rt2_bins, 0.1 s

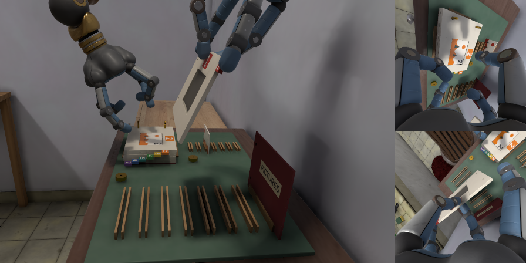R 695 -172 1183, -43 0 -90, 90 0 -43, 0, tips 0 -10 178, 116 0 177, 0 9 178, -116 0 176. L 560 86 1007, 51 1 -86, 43 86 26, 102, tips 0 60 179, 34 0 132, 0 -62 179, -34 0 132. Base. Camera 613 -627 1217, 13 93 -34, 99 -12 5

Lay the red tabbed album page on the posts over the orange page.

0 128 128 128 128 128 128 255 128 128 128 128 128 128 128 128 128 128 128 128 124 126 129 131 121 122 122 128 128 128 128 128 128 128 128 128 128 128 128 128 128 128
